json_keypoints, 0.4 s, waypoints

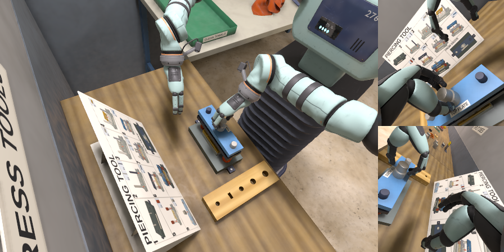R 490 -207 187, 0 0 -100, 59 81 0, 65, tips 13 0 104, 20 78 105, 5 79 105. L 413 -75 160, -1 0 -100, -100 8 1, 31, tips 13 -17 105, 20 -61 105, 6 -61 105. Base. Camera 784 114 741, -40 -35 -85, -75 66 9
{"right": {"points": [490.2, -207.3, 306.7, 465.3, -241.4, 186.5, 515.3, -172.3, 186.8], "thumb": [12.9, 0.4, 104.1], "index": [20.1, 78.0, 105.4], "middle": [5.2, 78.7, 104.8]}, "left": {"points": [413.7, -75.3, 279.9, 387.2, -73.1, 160.1, 438.5, -77.4, 159.7], "thumb": [12.8, -17.0, 104.7], "index": [20.2, -61.2, 105.5], "middle": [5.5, -60.9, 104.8]}, "base": [0.0, 0.0, 0.000]}

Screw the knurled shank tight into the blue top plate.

{"right": {"points": [490.2, -207.6, 306.5, 465.0, -241.6, 186.4, 515.8, -172.9, 186.7], "index": [20.2, 78.6, 105.4], "middle": [5.2, 79.2, 104.8]}, "left": {"points": [413.4, -77.4, 279.5, 394.6, -83.5, 159.4, 432.4, -68.5, 159.7], "thumb": [12.8, -23.0, 104.7], "index": [20.2, -55.2, 105.5], "middle": [5.5, -56.9, 105.8]}, "base": [0.1, -0.1, 0.000]}
